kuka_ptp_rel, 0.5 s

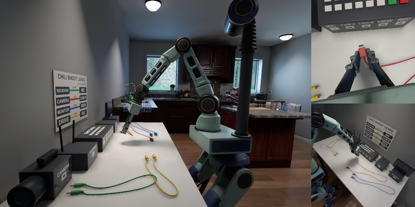R joints 34 21 13 121 16 19 -45, 508 -148 88, 38 3 -92, 13 -99 2, 20. Torso joints 317. Base. Camera 446 819 352, -13 -99 -10, -99 13 2

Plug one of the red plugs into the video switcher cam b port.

PTP_REL {A1 -8.02, A2 0.37, A3 -6.40, A4 -0.27, A5 -1.80, A6 -2.67, A7 12.58}
GRIP(11.5)
